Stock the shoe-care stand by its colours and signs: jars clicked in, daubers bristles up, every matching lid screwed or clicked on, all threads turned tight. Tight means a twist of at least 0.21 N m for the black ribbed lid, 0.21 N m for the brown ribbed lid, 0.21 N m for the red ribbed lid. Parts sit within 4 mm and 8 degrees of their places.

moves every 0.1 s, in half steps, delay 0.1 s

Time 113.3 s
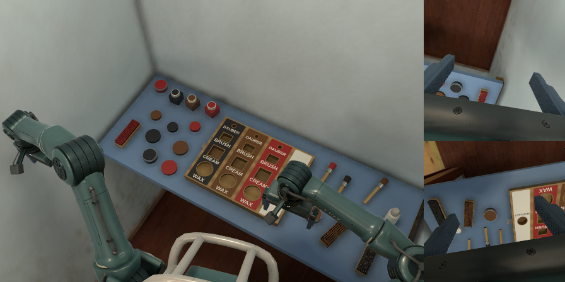C558 R532783367500600499411501546110e588738319 L368777408500600500411500546110e421693364

hold
B504502498
B515509494
B529516489
B540522485
B545525483
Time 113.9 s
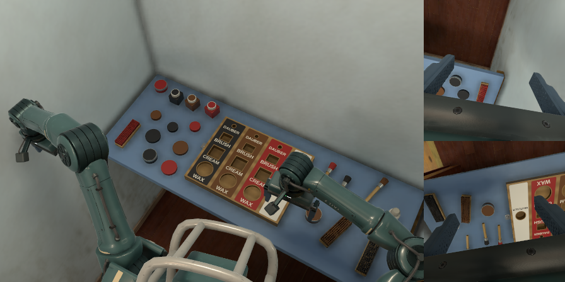C558 R534782379500600499413501549110e589738329 L372777424500600500413500549110e424693378

B543524484
B536519486
B523512491
hold
hold
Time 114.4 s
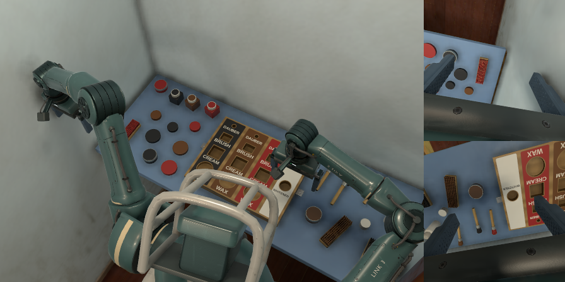C558 R539783396500600499415501553110e591738343 L378777448500600500415500553110e428693399

hold
hold
hold
hold
hold
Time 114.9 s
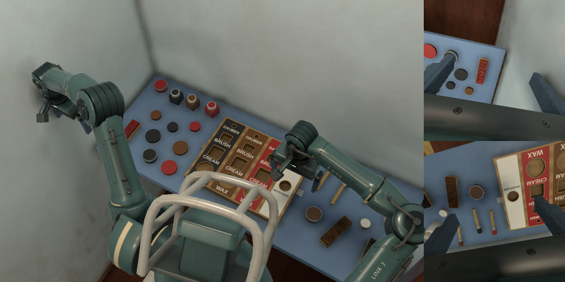C558 R538783394500600499415501553110e591738342 L378777446500600500415500553110e428693398

hold
L504500501
L525502504500506500500
L549502508500512500500
L576504512500516500500
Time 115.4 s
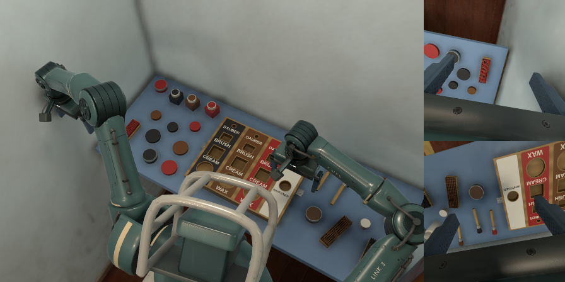C558 R538783394500600499415501553110e591738342 L383777447500600500417500556110e431692398

L596506516500520500500
L603506517500522500500e555488487
L606506519500524500500e552490486
L606504519500524500500e553494488
L606506519500522500500
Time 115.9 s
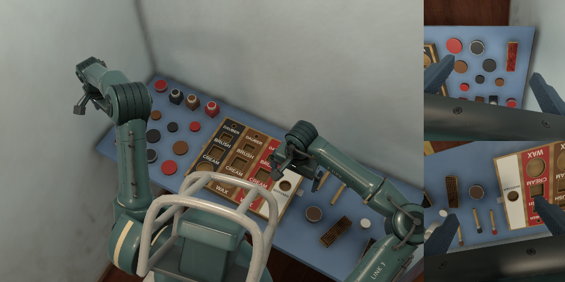C558 R538783394500600499415501553110e591738342 L411779452499600500431500573110e447689395

L604506519502522499500
L606506519501522497500
L605504517499522498500e577522497
L605506517500524500500e597536498
L606506519500524500500e585536494
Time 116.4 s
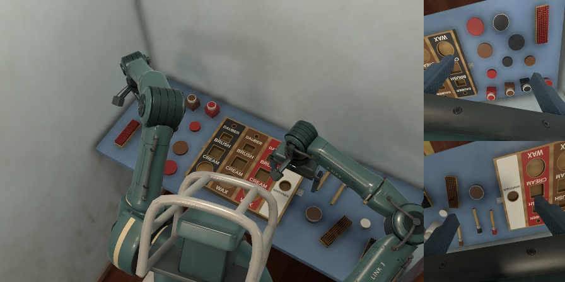C558 R538783394500600499415501553110e591738342 L441781456499600500449499586110e467694393

L606506519499522498500
L604506519499522498500
L604506519502524499500
L606506519502524499500
L608504518500522500500
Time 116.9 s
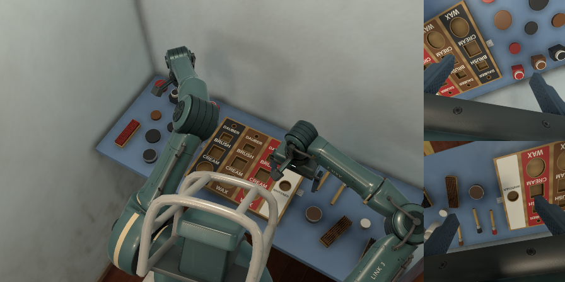C558 R538783394500600499415501553110e591738342 L470783461500600501469499595110e481701391

L606506519500522500500
L604506519502522499500
L604506519502524499500e530540509
L597506517500522500500e527544512
L579506513499516498500e521540512
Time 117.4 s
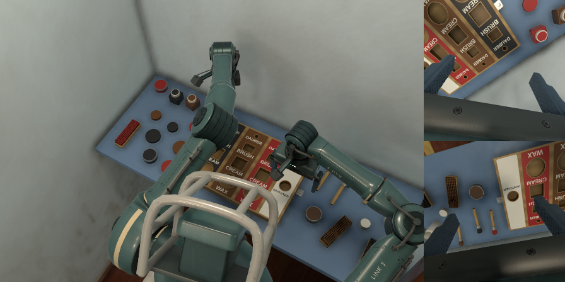C558 R538783394500600499415501553110e591737342 L499784466499600500490500600110e490712393

L554504511501512497500e517532507
L527500505
L507500502500502500500
hold
hold
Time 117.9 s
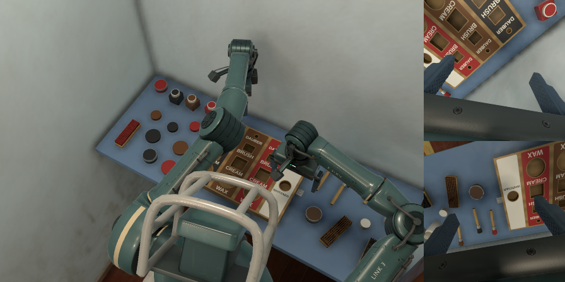C558 R538783394500600499415501553110e591737342 L506785467500600500496500600110e492716394

hold
B500503500
B500508500
L498500501 B500515500
B501521501
B501525501
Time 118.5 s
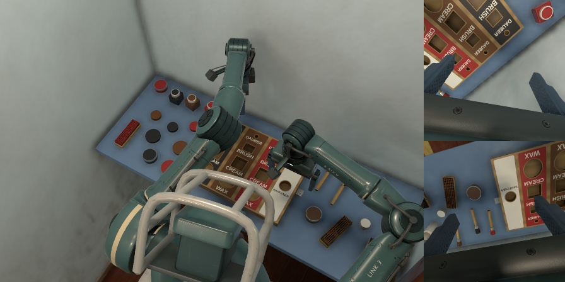C558 R535783397500600499415500553110e586738346 L503785469500600501496499600110e487716398

B501529501
B501532501
B501534501
B501535501
B501534500
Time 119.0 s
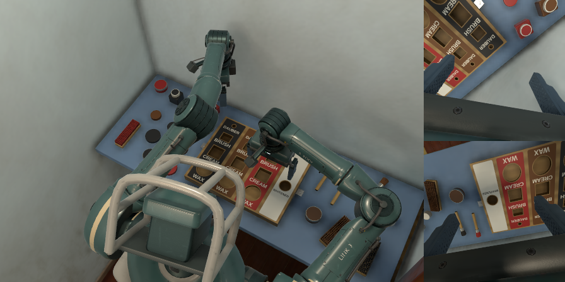C558 R520783406500600499415501552110e571738356 L487785479500600500495500600110e472716407

B501532500
B501530501
B501527501
B501522501
B501517500
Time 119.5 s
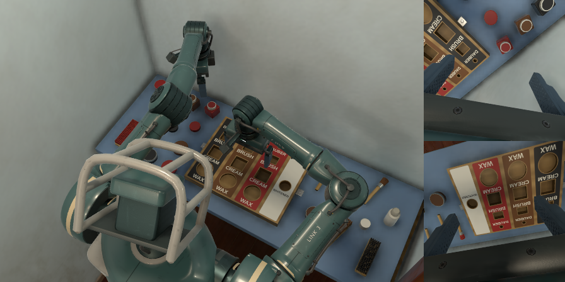C558 R505783416500600499415501552110e558737365 L473785489500600500495500600110e459716416

B500511500
B500505500
hold
hold
hold
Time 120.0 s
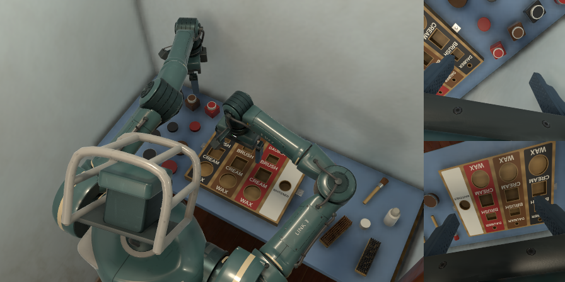C558 R502783418500600499415501552110e556737367 L470785491500600500495500600110e456716418

hold
R522500501500506500500
R548502505500514500500
R574504507500524500500
R589504508500530500500
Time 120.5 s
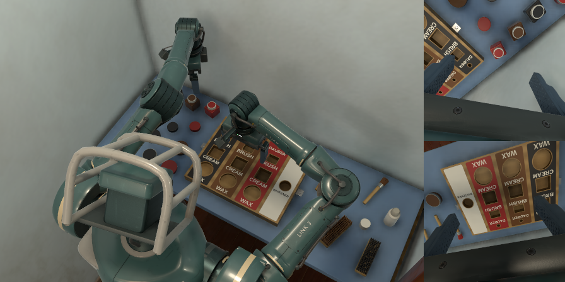C558 R509783419500600499419501558110e560738362 L470785491500600500495500600110e456716418

R596504508500532500500
R600504509500532500500
R600504509499532498500
R600504509499532498500
R600504509502532499500
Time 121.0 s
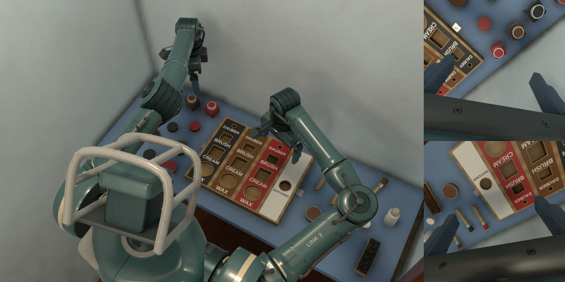C558 R536784421500600499440501580110e567740353 L470785491500600500495500600110e456716418

R600504509502532499500
R600504509500532500500
R600506509499532498500
R598506509499530498500
R589504508500528500500
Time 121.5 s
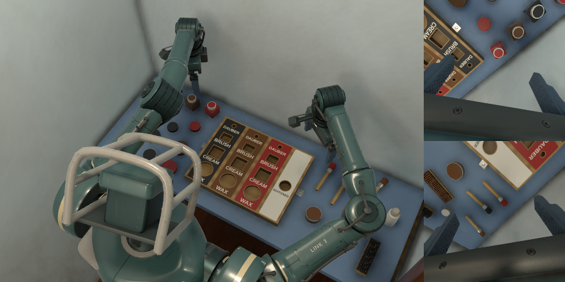C558 R564785424500600499467501595110e569741350 L470785491500600500495500600110e456716418

R570502506502522499500
R548502505501516497500
R524500502
hold
hold
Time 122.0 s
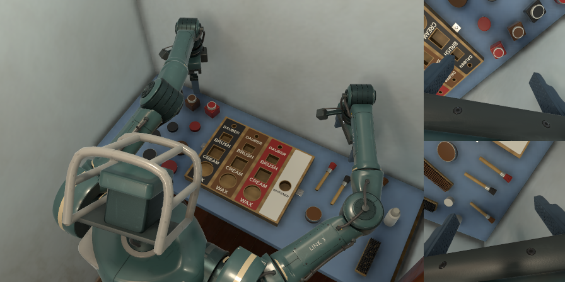C558 R578786425500600499482501598110e568741351 L470785491500600500495500600110e456716418

R500500500
R500502500 L500502500
R500510500e500506500 L500510500e500510500
R500526500e500522500 L500526500e500526500
R500540500e500536500 L500542500e500540500
R500550500e500544500 L500548500e500544500
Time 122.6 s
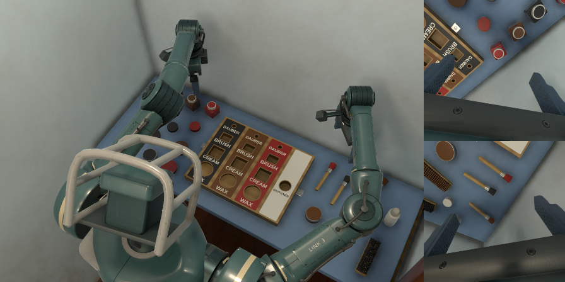C558 R578790425501600500482501598110e568746351 L470789491500600501495499600110e456721418

R500548500e500546500 L500548500e500546500
R500542500e500544500 L500542500e500544500
R500530500e498536501 L500530500e499536498
L500512500
hold
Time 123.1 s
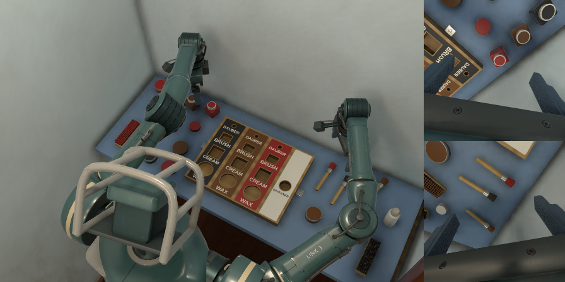C558 R578801425501600499482501598110e568756351 L470800491500600500495500600110e456731418

hold
hold
hold
E498500
E484500
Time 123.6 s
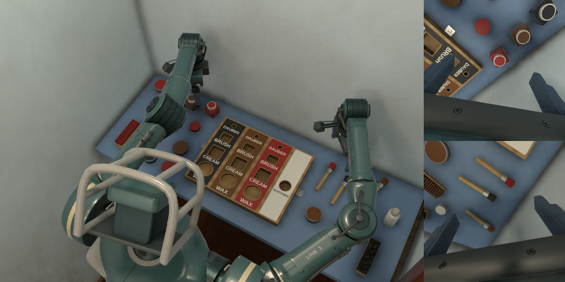C558 R578801425501600500482501598110e568755351 L470800491500600500495500600110e456731418

E463500
E448500
E453500
hold
hold
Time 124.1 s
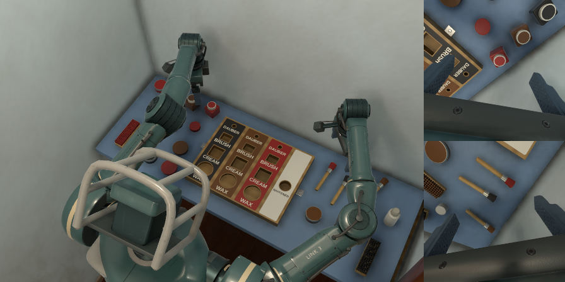C558 R578801425501600500482501598110e568755351 L470800491500600500495500600110e456731418

hold
hold
hold
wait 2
L497496495496506498500
L495490489493512493500
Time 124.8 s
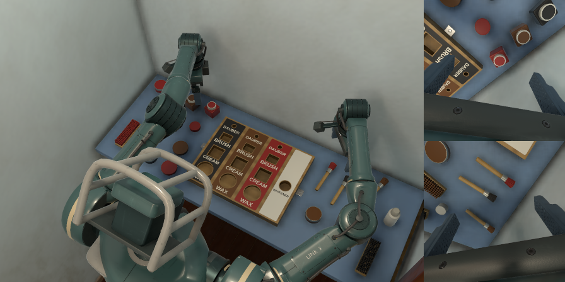C558 R578801425501600500482501598110e568755351 L470800491500600500496500600110e456731418

L492484484491518489500e488486503
L490482480487524487500e489490502
L489480478486526485500e490492504
L486478478487526482500e489490505
L486478478487528482500
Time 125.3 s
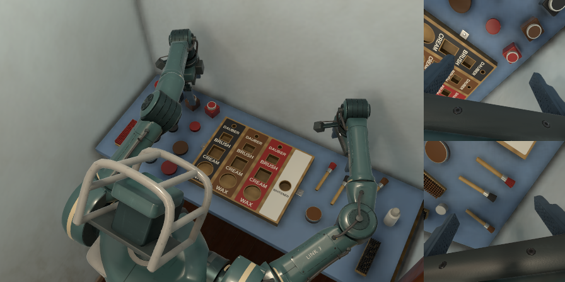C558 R578801425501600500482501598110e568756351 L467795486511599488517510598110e453727418

L489480478487526482500e484490508
L489488478490524483500e490494506
L490496480492522484500e491496508
L493506485493516488500
L495514491496510493500
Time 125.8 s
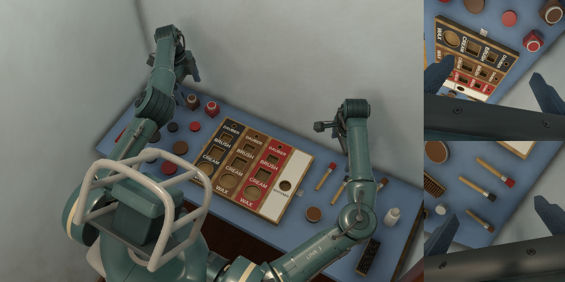C558 R578801425501600500482501598110e568756351 L464791480523594475541514590110e449725420

L498512497498504497500
hold
L500500500
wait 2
B501504500
B502512500
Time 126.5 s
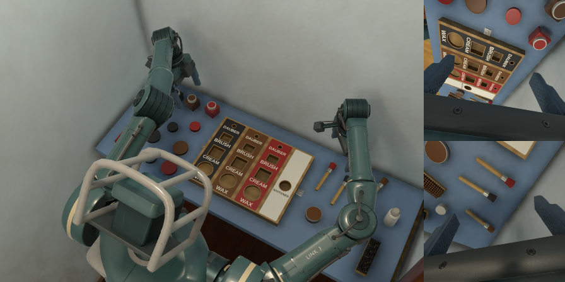C558 R578801425501600500482501598110e568756352 L464793479525593473543514589110e449726421

B504521500
B505527501
B505529501
B504527501
B504523500
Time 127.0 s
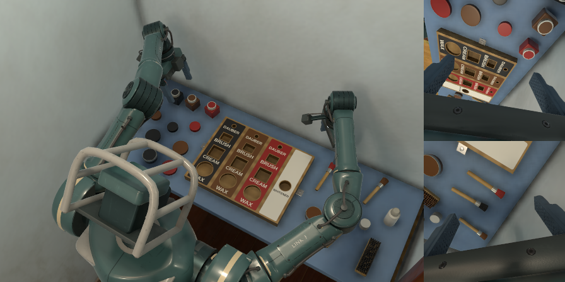C558 R568801434501600500482501598110e557756361 L453793488525593473543514589110e438726430

B503516500
hold
hold
hold
hold
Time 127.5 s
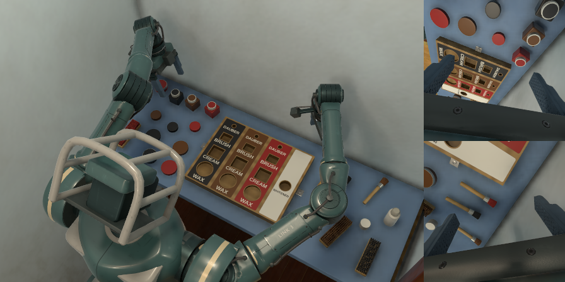C558 R564801437501600500482501598110e554756364 L449793492525593473543514589110e435726433

hold
hold
hold
R497512480500506500461 L505500497497504495500
R496526458500512500500 L509502492493508488500e496508509
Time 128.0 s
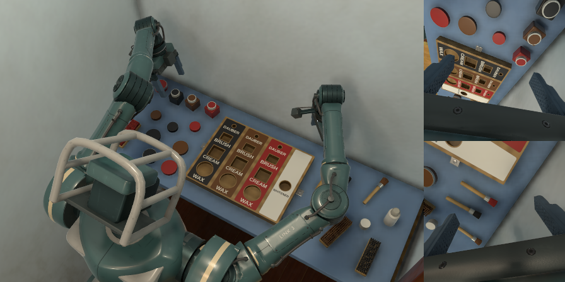C558 R563802436501600500484501599108e555756362 L450793491526592472545514588110e435726433

R494540436500518500500 L515504486490512483500e498516515
R491550419500524500500 L521504485487514478500e491516520
R489552413501526502500 L523504484484516474500e484514524
R488554411499526503500 L520504483484516474500e487518522
R489554413498526501500 L520504483486516473500e494524520
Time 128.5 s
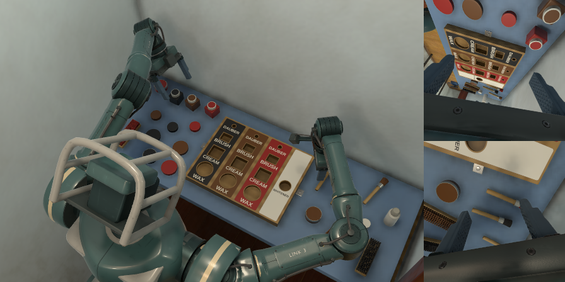C558 R561815414500600500505500600071e564762340 L455794487539581456559515579110e432730439

R491556412498526501500 L521504485488514472500
R491558416498524501500 L521504485488514472500
R491560424498522501500 L519502486489512474500e490522518
R494554448500516500500 L514502489490508480500e498522513
R496542470500510500500 L509500492493506485500e501516506
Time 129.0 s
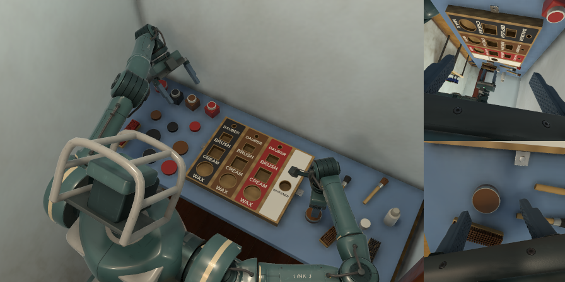C558 R558830394500600499526501596071e566768320 L460795483551565443571507570110e430736443

R499522487 L505500497
L502502499
hold
hold
R499512503
R498526504
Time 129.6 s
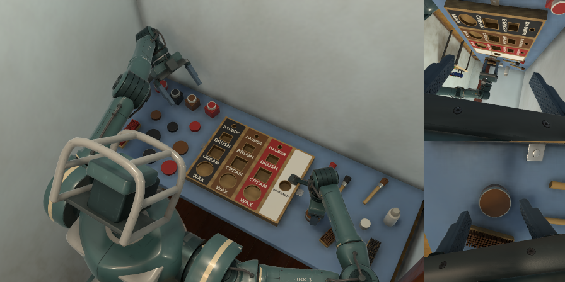C558 R558833392500600499528501596071e566769319 L461795483552562441572506569110e430737444

R498530501
R498526501
R500514500
hold
hold
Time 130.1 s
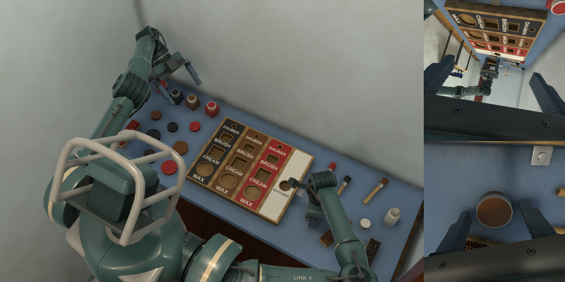C558 R558840392500600499528501596071e566770319 L461795483552562441572506569110e430737444

R500500500501500502467
hold
hold
hold
hold
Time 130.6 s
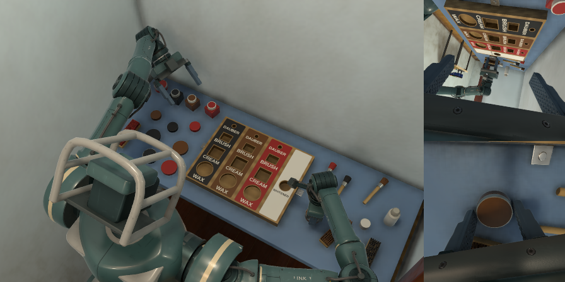C558 R558840392499600499528501596050e566770319 L461795483552562441572506569110e430737444

hold
hold
hold
R497474502
R490450506
R464438517
